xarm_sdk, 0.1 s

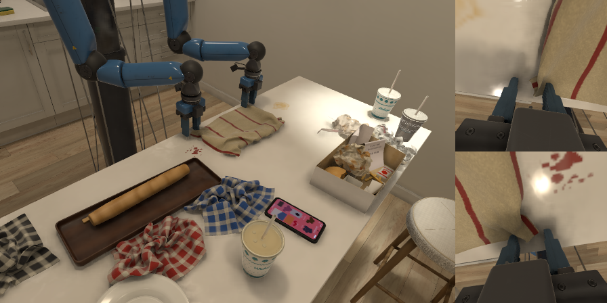R 385 35 936, 0 1 -100, -1 -100 -1, 40. L 388 361 935, 0 -1 -100, -1 -100 1, 40. Base. Camera 1045 -562 1560, -49 61 -63, 73 68 9
right.set_servo_cartesian([384.6, 35.5, 936.3, -179.7, 0.0, -0.7])
right.set_gripper_position(361)
left.set_servo_cartesian([387.5, 361.5, 935.4, 179.6, -0.1, -0.5])
left.set_gripper_position(366)
base.move(0.0, 0.0, 0.0)

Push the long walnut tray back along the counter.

right.set_servo_cartesian([386.1, 12.6, 936.3, -179.8, -0.1, -0.7])
left.set_servo_cartesian([390.1, 385.1, 935.4, 179.7, -0.1, -0.5])
base.move(0.0, 0.1, 0.0)
